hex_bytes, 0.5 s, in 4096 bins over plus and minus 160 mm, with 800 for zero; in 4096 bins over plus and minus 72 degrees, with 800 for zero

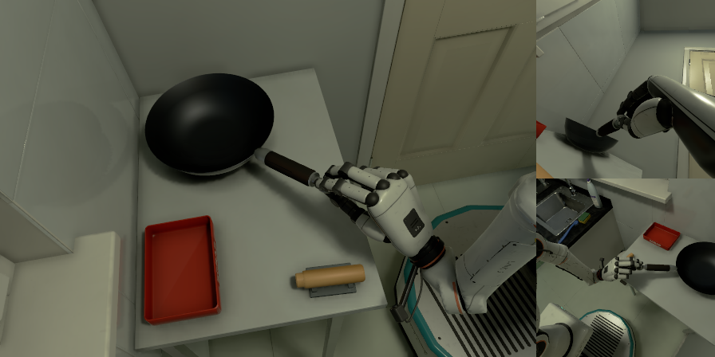R 61 677 415, -72 26 64, -14 -96 23, 0, tips 22 60 175, 34 79 178, 9 75 176, -15 60 80, -31 59 72. Base. Camera 1611, -7 84 54, 100 8 0

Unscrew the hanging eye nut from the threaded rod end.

7FD7FE7948047F9A58CC57FC6F680F8038BA8027FE8EB80F8057DB8507FD7E683E800800800
